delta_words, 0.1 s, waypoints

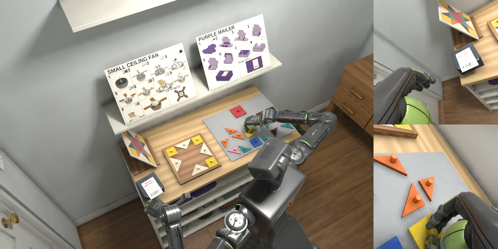R 315 1542 1139, 1 100 0, -83 1 56, 7, tips 15 34 125, 24 55 125, 6 56 125, -10 41 61, -21 40 55. L -178 1276 507, 1 100 0, 72 -1 -70, 96, tips 15 12 123, 21 -106 124, 4 -106 125, -13 -107 122, -28 -104 102. Base. Camera 2400, -4 79 62, 100 5 0

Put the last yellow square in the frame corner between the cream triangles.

R left 3 up 16 near 1 tipaway 0 close 7t500505498i500498499m500499500r500501499l500500500 L left 1 tipaway 0 B500500500
